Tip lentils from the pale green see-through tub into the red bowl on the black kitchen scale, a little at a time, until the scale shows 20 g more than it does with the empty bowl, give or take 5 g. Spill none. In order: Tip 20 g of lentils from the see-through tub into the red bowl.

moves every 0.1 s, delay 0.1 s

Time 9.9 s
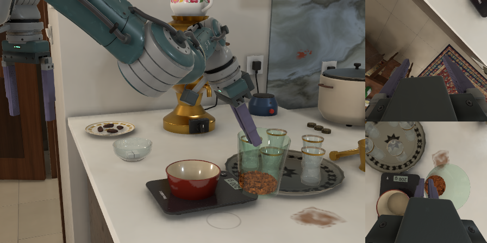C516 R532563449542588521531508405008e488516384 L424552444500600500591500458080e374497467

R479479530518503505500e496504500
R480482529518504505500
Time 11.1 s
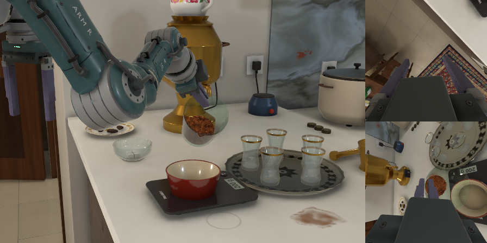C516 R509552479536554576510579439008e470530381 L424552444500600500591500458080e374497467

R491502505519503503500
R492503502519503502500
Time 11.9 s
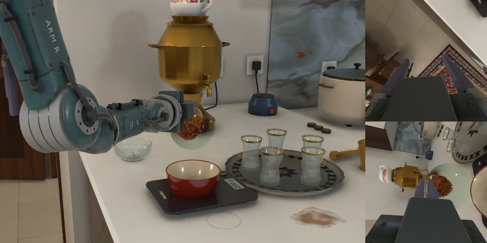C516 R505556476539511592501599488008e460534373 L424552444500600500591500458080e374497467

R501503490513500501500
R502501491511500501500
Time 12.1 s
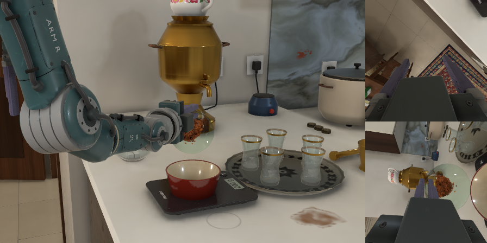C516 R505557474538501592500600499008e461533372 L424552444500600500591500458080e374497467

R501500494508500500500
R501499496505500500500
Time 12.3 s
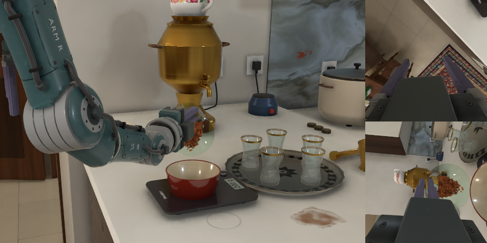C516 R505557472539495592499600506008e462533373 L424552444500600500591500458080e374497467

hold
hold
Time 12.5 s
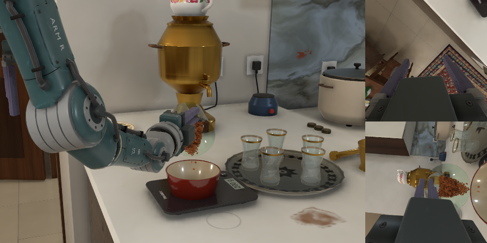C516 R505557471539492592499600509008e462533373 L424552444500600500591500458080e374497467

hold
hold
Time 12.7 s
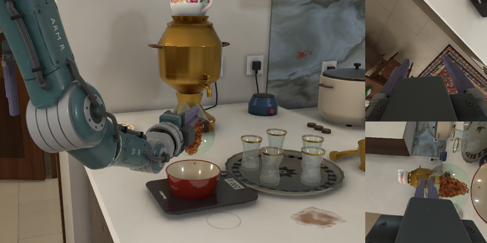C516 R505557471539492592499600509008e462533373 L424552444500600500591500458080e374497467

hold
hold
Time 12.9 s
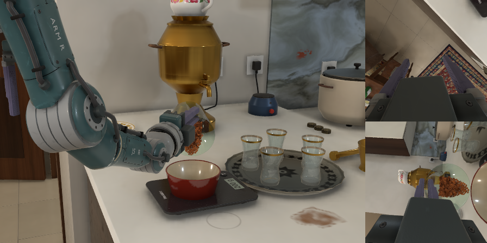C516 R505557471539492592499600509008e462533373 L424552444500600500591500458080e374497467

hold
hold
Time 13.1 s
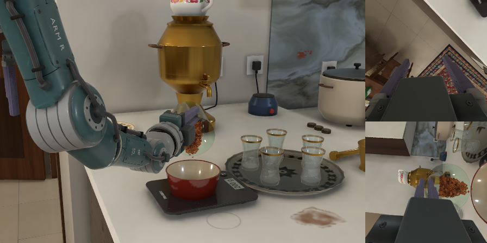C516 R505557471539492592499600509008e462533373 L424552444500600500591500458080e374497467

hold
hold
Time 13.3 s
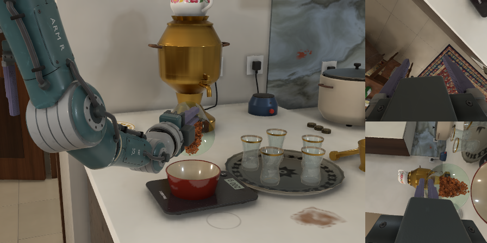C516 R505557471539492592499600509008e462533373 L424552444500600500591500458080e374497467

hold
hold
R501499488502500500500
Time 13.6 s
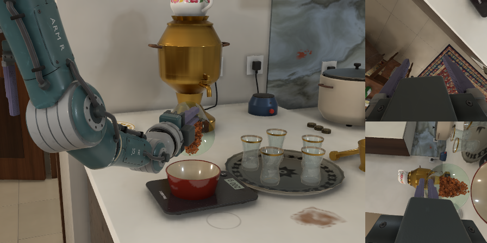C516 R505557471539492592499600509008e462533373 L424552444500600500591500458080e374497467

R502499480
R501500493502500500500
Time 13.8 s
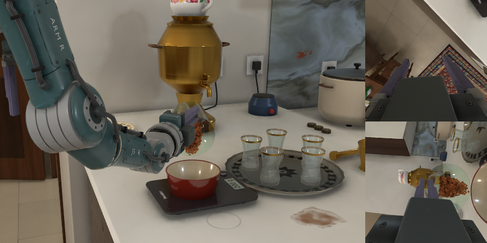C516 R505557468539491592499600510008e462533369 L424552444500600500591500458080e374497467

R499499514 L500500500
R498498517
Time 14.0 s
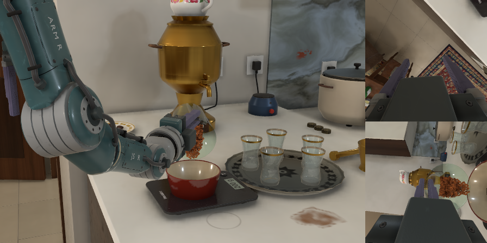C516 R506557468539490592499599511008e462533372 L424552444500600500591500458080e374497467

hold
hold
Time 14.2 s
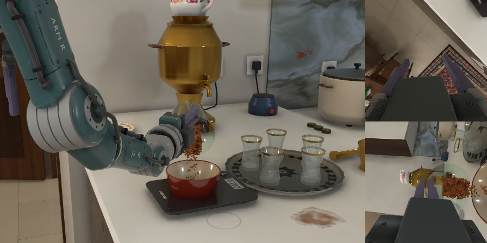C516 R505557471539490592499599511008e462533374 L424552444500600500591500458080e374497467

hold
hold
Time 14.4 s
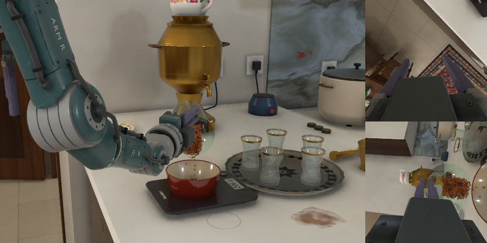C516 R505557471539490592499599511008e462533374 L424552443500600500591500458080e374497467

hold
hold
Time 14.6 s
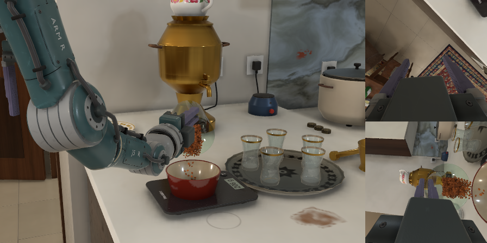C516 R505557471539490592499599511008e462533374 L424552443500600500591500458080e374497467

hold
hold
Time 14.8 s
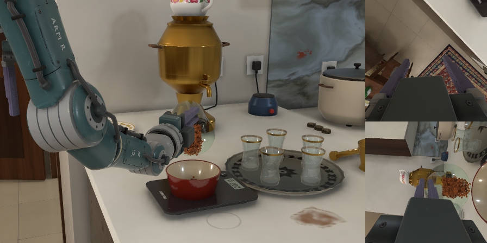C516 R505557471539490592499599511008e462533374 L424552443500600500591500458080e374497467

hold
hold
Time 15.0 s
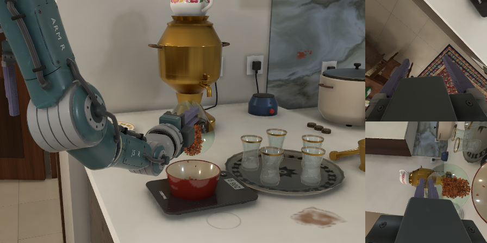C516 R505557471539490592499599511008e462533374 L424552443500600500591500458080e374497467

hold
hold
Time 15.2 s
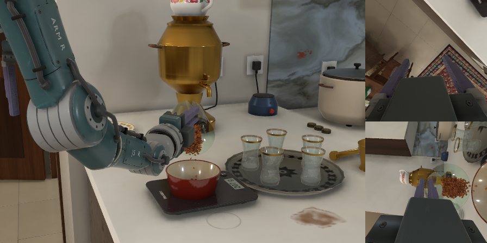C516 R505557471539490592499599511008e462533374 L424552443500600500591500458080e374497467

hold
R500499500501500500500
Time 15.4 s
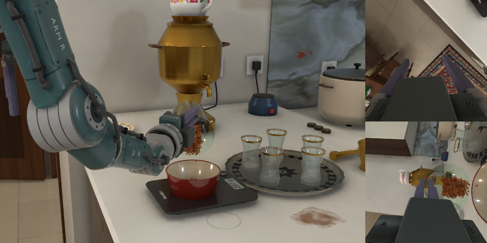C516 R505557471539490592499599511008e462533374 L424552443500600500591500458080e374497467

hold
hold
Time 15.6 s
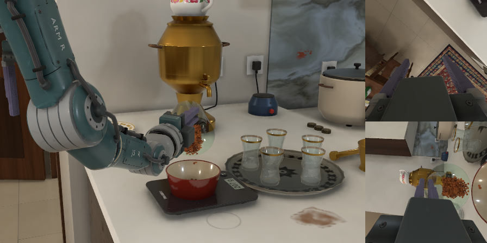C516 R505557471539490592499599511008e462533374 L424552444500600500591500458080e374497467

hold
hold
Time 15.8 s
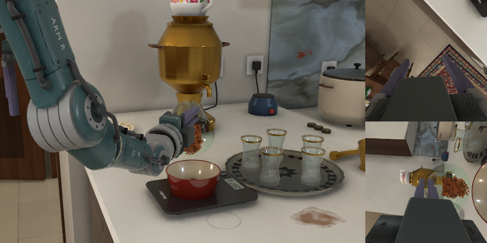C516 R505557471539490592499599511008e462533374 L424552444500600500591500458080e374497467

hold
hold
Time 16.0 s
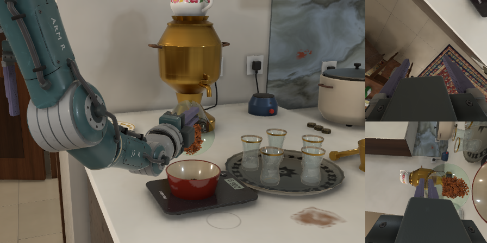C516 R505557471539490592499599511008e462533374 L424552444500600500591500458080e374497467

hold
hold
